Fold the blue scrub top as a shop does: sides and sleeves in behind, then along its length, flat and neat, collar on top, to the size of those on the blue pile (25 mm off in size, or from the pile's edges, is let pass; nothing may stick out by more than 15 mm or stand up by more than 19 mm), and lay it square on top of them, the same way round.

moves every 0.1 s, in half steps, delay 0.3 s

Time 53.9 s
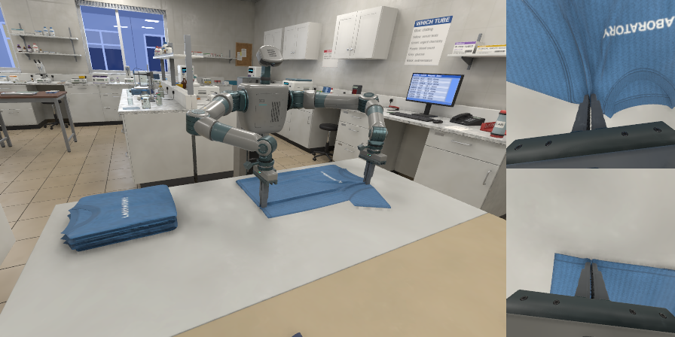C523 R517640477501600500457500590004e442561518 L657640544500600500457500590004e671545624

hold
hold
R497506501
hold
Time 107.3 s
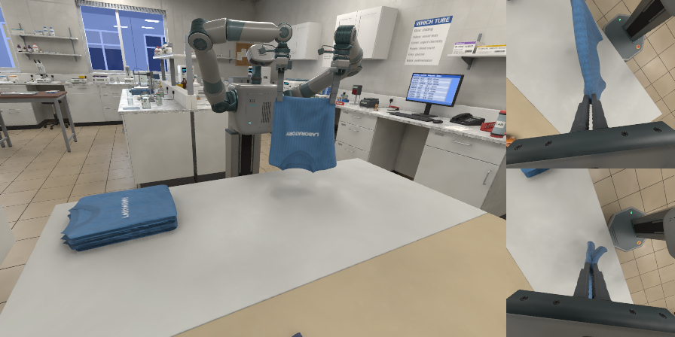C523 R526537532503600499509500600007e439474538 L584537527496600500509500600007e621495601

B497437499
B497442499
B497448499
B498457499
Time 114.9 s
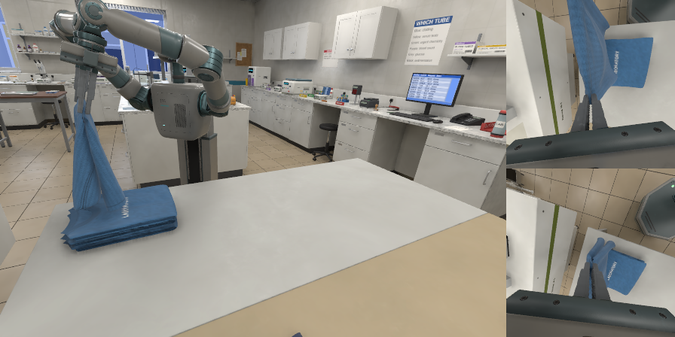C523 R345538474484594472580530553007e298471556 L379538427479595477580530553006e460502486

R487502455486514510500 L467502441486514510500
R484502455487514508500 L466502443487514508500
R484502455488514507500 L465504445487514508500
R482502459488512507500e529504476 L466504448490512508500
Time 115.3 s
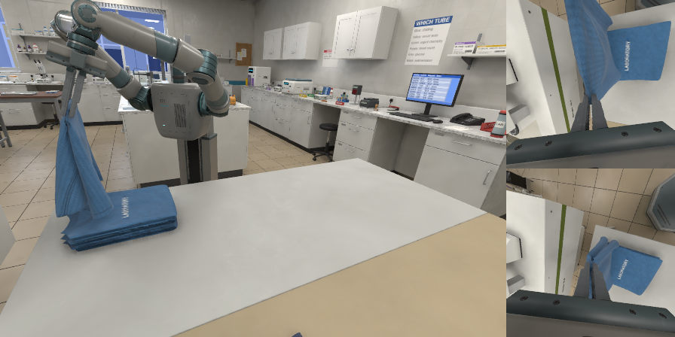C523 R342539467477591467581537545006e302471553 L373539417473592472581537545006e455505484

R480506462490512508500e527504478 L465504452489510509500
R478506465490510508500 L465506459490508508500
R475506469492508509500 L464506464490508508500
R474506475492506509500 L464506471490506508500
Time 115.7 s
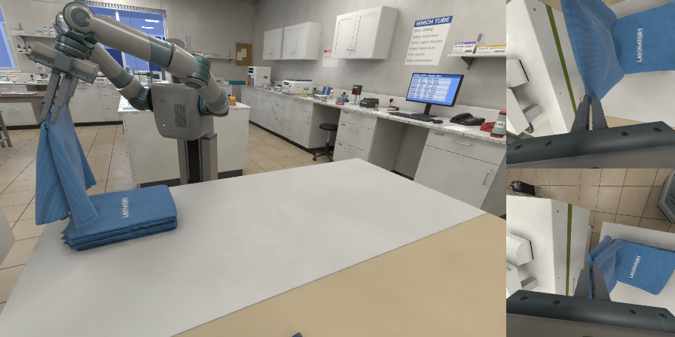C523 R339540459471588463583543536006e306471550 L367540408467589470583543536006e448508483

R470508480492504509500 L465508476492504509500
R468510483493504507500 L468510483493504507500
R469512486493502507500 L469512486493502507500
R470516487494502505500 L469516489493502507500
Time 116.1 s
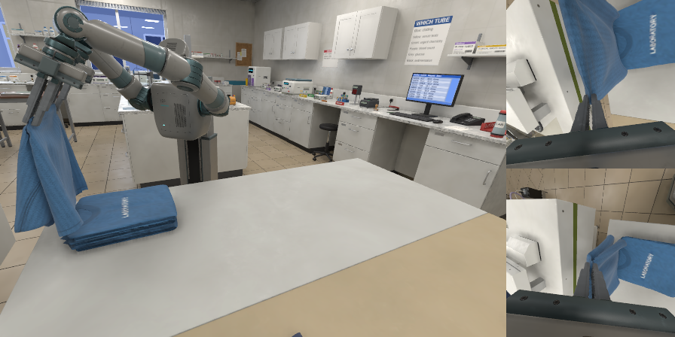C523 R335541454465585461582548531006e308472548 L361541402462586467582548531006e442511483

R472518488494502505500 L472520488
R475520490 L475520490494502505500
R478518493495500504500 L478518493
R480516494 L482514495495500504500
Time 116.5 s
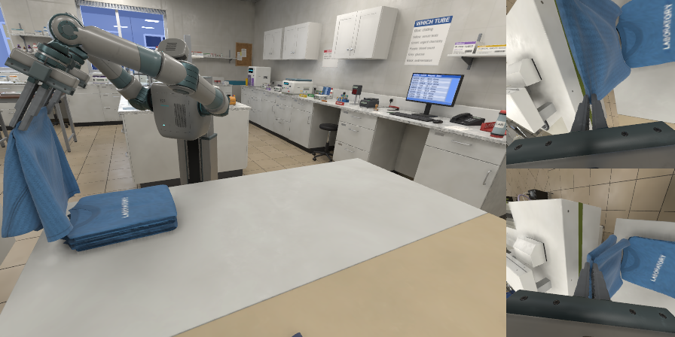C523 R330544451461582459581552528006e307473547 L356544399458584465581552528006e439514482

R483512496497500505500 L485512497
R489508498 L491508499498500503500
hold
hold
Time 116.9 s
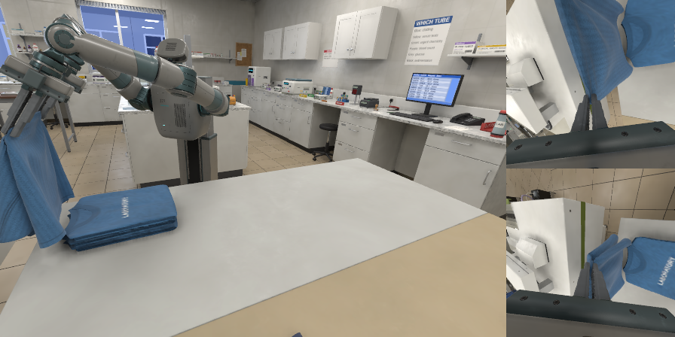C523 R326547449460581457580554527006e305474546 L352547397456582463580554527006e438516482

hold
hold
hold
hold
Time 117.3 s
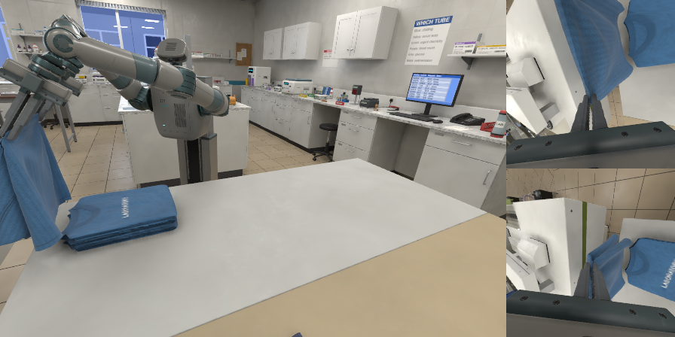C523 R325548449459580457579555527006e305475546 L351548396455581463579555526006e438517482

hold
hold
hold
hold
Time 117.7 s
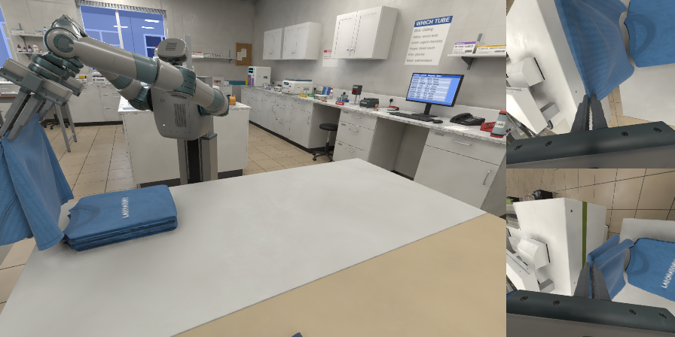C523 R325548449459580457579555527006e305475546 L351548396455581463579555526006e438517482

hold
hold
hold
hold
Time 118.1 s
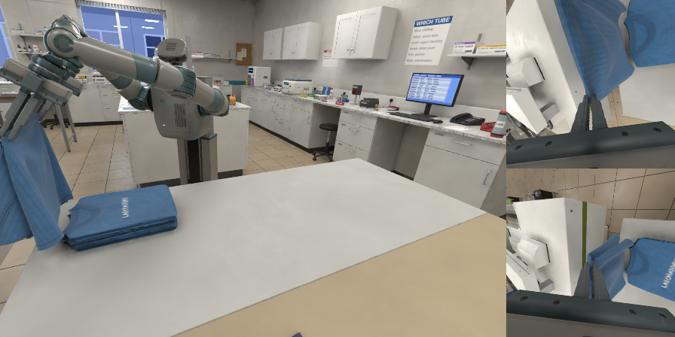C523 R326548449459580457579555527006e305475546 L351548396455581463579555526006e438517482

hold
hold
hold
hold
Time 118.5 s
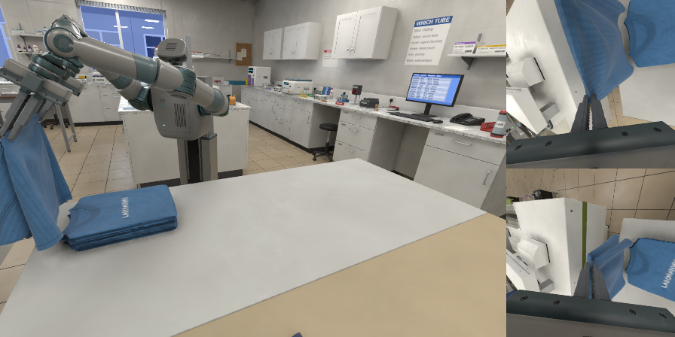C523 R326548449459580457579555527006e305475546 L351548396455581463579555526006e438517482

hold
R501498503
Re504498493 Le492496502
Re504492491 Le496492499
R501498503e502486487 L502498504e499488497
Re500482483 Le506486492
Re501478481 Le507486490
Re499474480 Le508484488
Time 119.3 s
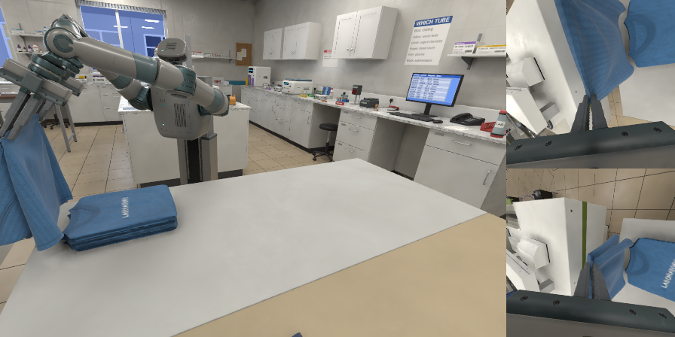C523 R325548449459580457579555527006e305473546 L351548396455581463579555526006e438515482

Re499470477 Le508482488
Re498482482 Le503490492
Re499480480 Le503488492
Re496474478 Le504484491
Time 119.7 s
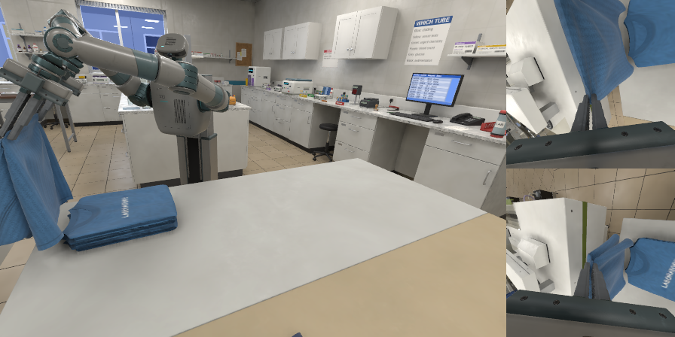C523 R325548449459580457579555527006e305468544 L351548396456581463579555526006e441512480

Re501472477 Le504480491
Re501472477 Le504480491
Re501472477 Le503480492
R502496504e501472477 Le503478492
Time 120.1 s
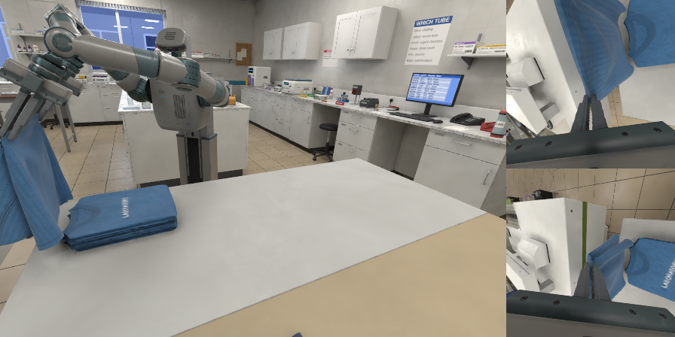C523 R325548449459580457579555526006e305464542 L351548396455581463579555526006e443508479

Re502478479 L502496504e497484493
Le495490494
hold
hold
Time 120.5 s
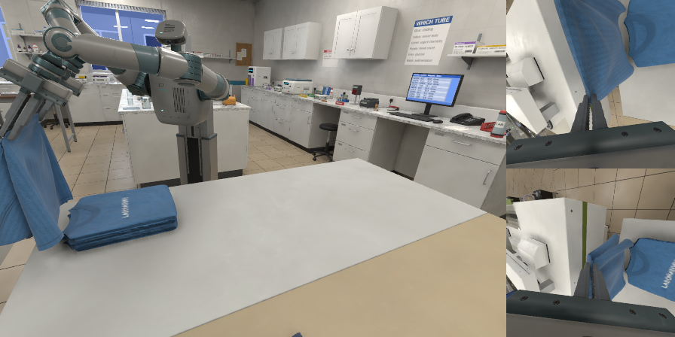C523 R326548449459580457579555527006e305458539 L351548396455581463579555526006e445504478

hold
hold
hold
hold
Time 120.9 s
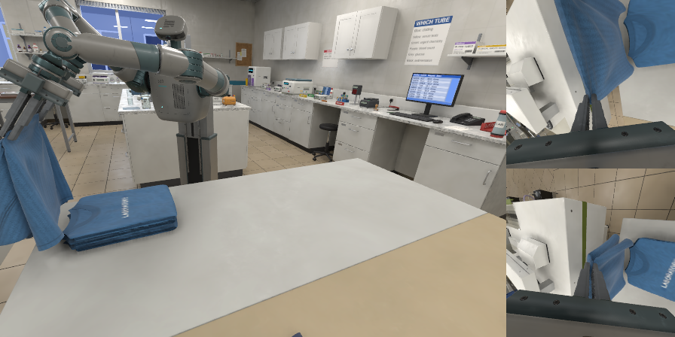C523 R326548449459580457579555527006e305457538 L351548396456581463579555526006e446503477

R501496506 L500496507 B501499501
R503496509500502500500 L500496510500502500500 B503497502
R503498514 L503496514 B505495503
R505498518 L502498516 B506494504
R505498521498504499500 L502498518498502499500 B507493504
R509496526 L504496522498504499500 B509492505
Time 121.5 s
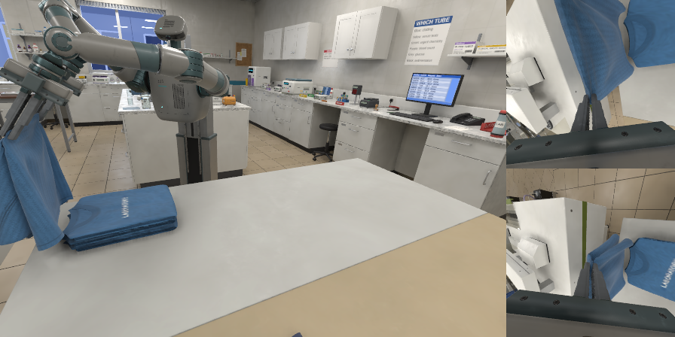C523 R326548449459580457579555527006e304457537 L351548396455581463579555526006e446503477

R511496530500504500500 L505496528 B510491506
R510498531500504500500 L507496529499504502500 B511490507
R512498532 L506498531499504502500 B511490507
R512498535499504502500 L506498531500504500500 B512489508
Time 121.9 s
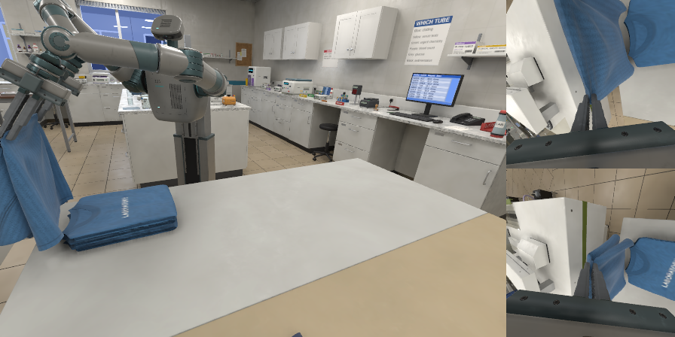C523 R325548448459580456579555526006e301456534 L351548396456582462579555526006e447502475

R512496535499504502500 L506498533500504500500 B512489508
R514496536500504500500 L505496532500504500500 B512489508
R511498534500504500500 L505496532500506500500 B511489507
R512498535500504500500 L506496531 B511490507
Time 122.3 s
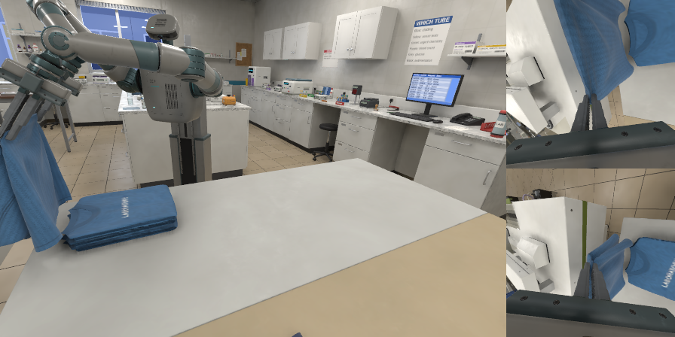C523 R325548448459580456579555527006e299454530 L351548395456581462579555526006e449502472

R510498531500504500500e513490502 L504496529500504500500 B510491507
R511496530500504500500 L505496528499504502500 B509491506
R511496527500504500500 L506498523 B508492505
R508496524 L504496522 B507494504
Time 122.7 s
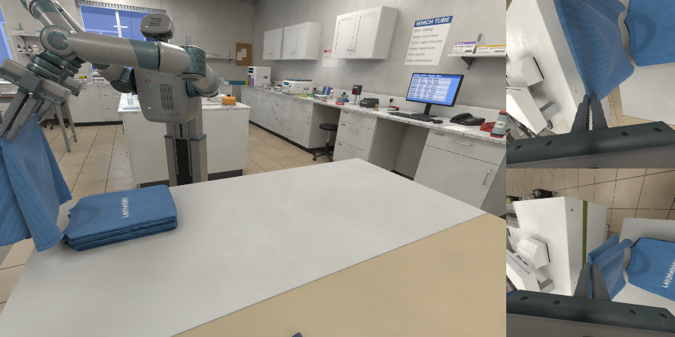C523 R325548448459580456579555527006e296452526 L351548396456582462579555526006e450501470

R506498519 L502498518500502500500 B506495503
R505498513500502500500 L504498512 B504496503
R503498509 L503498509500502500500
L502496508
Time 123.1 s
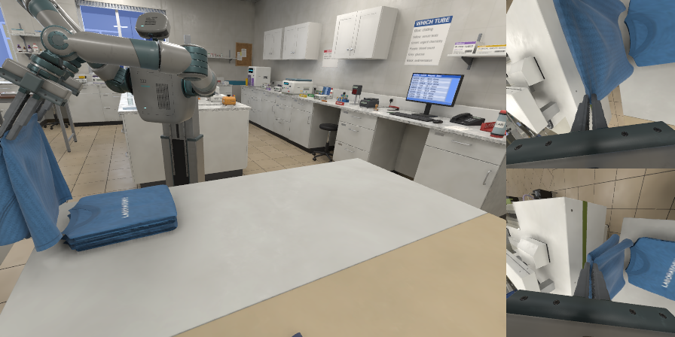C523 R325548448459580457579555527006e295450523 L351548396456581462579555526006e452500469

R503496507
hold
hold
hold
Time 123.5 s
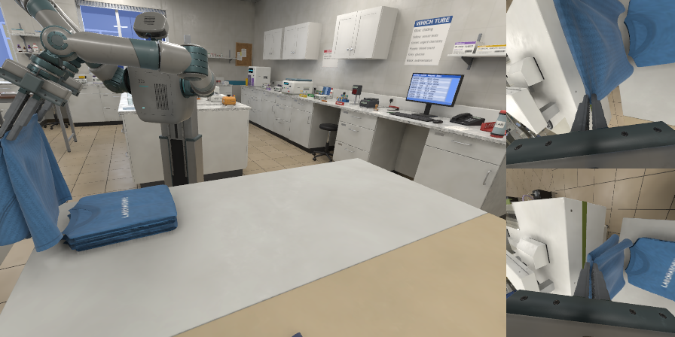C523 R325548448459580457580555526006e295450523 L351548396456581462579555526006e452500469

hold
hold
R501498503499500502500
hold
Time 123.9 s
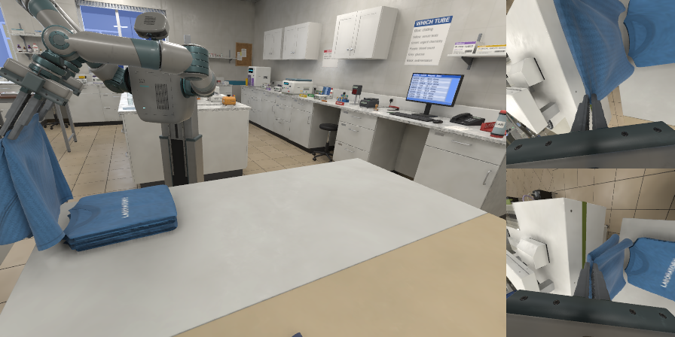C523 R325548449459580457580555526006e295450523 L351548396456581463579555526006e452501469

hold
hold
hold
hold
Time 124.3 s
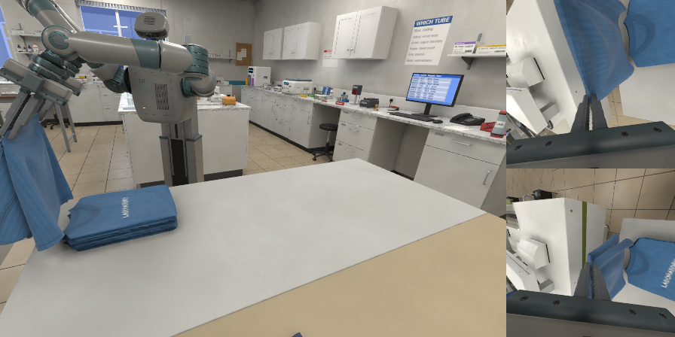C523 R326548449459580457579555526006e295450522 L351548396456581462579555526006e452500469

hold
hold
hold
hold
hold
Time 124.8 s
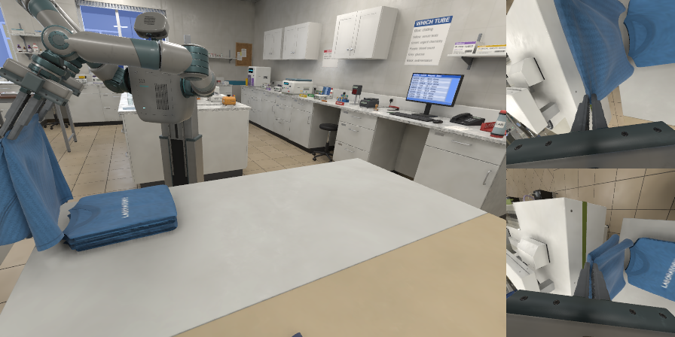C523 R326548449459580457579555527006e295450522 L351548396456581462579555526006e452500469

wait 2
Re491510492 L499498504502502501500
R501498503498498499500 L499498504506502502500
Re475522488 L499498504511504502500
R499498502500496500500 L498498503515504503500
R499498502501494498500 L498498503517506504500
R499496502501494498500 L498498503518506505500
R501496503499492497500 L498498506520508506500
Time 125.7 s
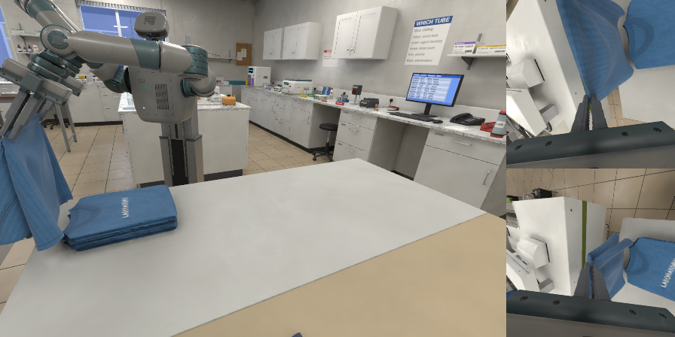C523 R326548449460580456579555527006e292452521 L351548397454583467579555528006e451501468

R501496503499492497500 L498496506523508506500
R502496501501492498500 L500496507524508507500
R500498500502492497500 L498498506524508507500
R500498500502492497500 L499498504523506506500
